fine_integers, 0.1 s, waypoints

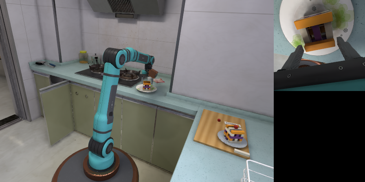R 749 -53 467, 0 0 -100, 41 -91 0, 83. Base. Camera -697 -561 1030, 85 36 -39, 41 -91 6
74932,-5347,46659,30706,6599,5,8298,0,0,0

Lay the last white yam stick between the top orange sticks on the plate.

74586,-5788,49017,30686,6592,13,8298,-13,42,-7
